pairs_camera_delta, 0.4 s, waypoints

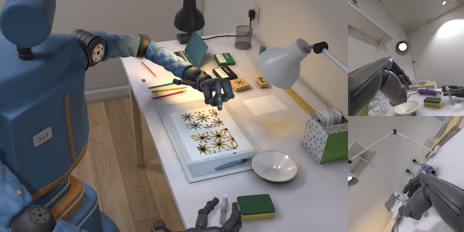R 133 236 1012, 47 -64 61, 87 23 -43, 37, tips 15 20 124, 26 73 125, 6 72 124, -15 73 121. L 149 -29 1220, 19 86 -47, -51 50 70, 0, tips 23 -44 81, 24 -47 124, 6 -44 75, -13 -40 67. Camera 856, -1 -81 -58

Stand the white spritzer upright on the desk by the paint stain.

R: position x=-3 y=+4 z=-6 grip=+8 thumb thumb_x=+2 thumb_y=-4 thumb_z=+0 index index_x=+0 index_y=+5 index_z=+0 middle middle_x=+0 middle_y=+6 middle_z=+0 ring ring_x=+0 ring_y=+5 ring_z=+0 | L: position x=+0 y=+0 z=+0 thumb thumb_x=+0 thumb_y=-1 thumb_z=+0 index index_x=+0 index_y=+0 index_z=+0 middle middle_x=+0 middle_y=+0 middle_z=+0 ring ring_x=+0 ring_y=+0 ring_z=+0
